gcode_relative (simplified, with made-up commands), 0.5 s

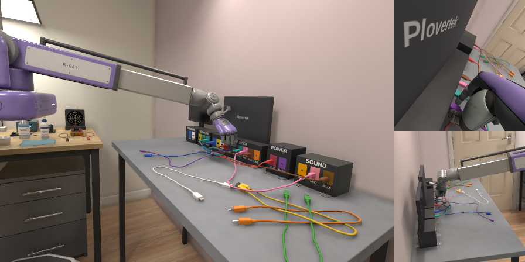R 859 -116 54, 20 7 -98, 14 -99 -4, 0, tips 18 34 123, 16 61 122, 7 33 70, -8 29 64, -17 31 56. Base. Camera 405 -894 248, 35 93 -14, 94 -34 5

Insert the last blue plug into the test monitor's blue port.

G91 G1 X-47.1 Y-1.1 Z33.8 A0.0 B0.1 C5.8 S6.6
M100 (thumb) -2.3 -6.6 -0.5
M100 (index) -0.8 6.8 0.8
M100 (middle) 0.0 0.5 8.8
M100 (ring) -0.9 0.3 6.9
M100 (little) -0.2 -0.1 6.9
